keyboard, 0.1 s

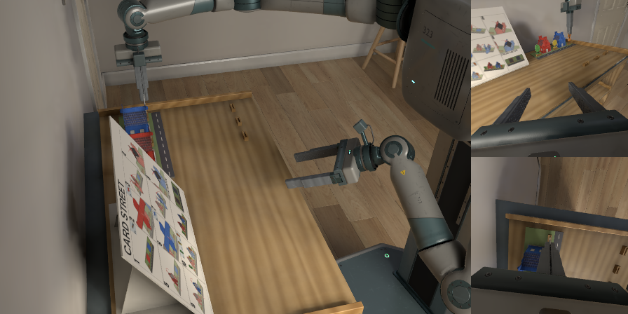R -278 809 1332, 0 100 0, 97 0 24, 1. L 155 838 1015, -87 42 26, 29 0 96, 100. Base. Camera 908, 0 62 79, 100 0 0

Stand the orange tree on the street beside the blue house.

R> a1 f1 x1
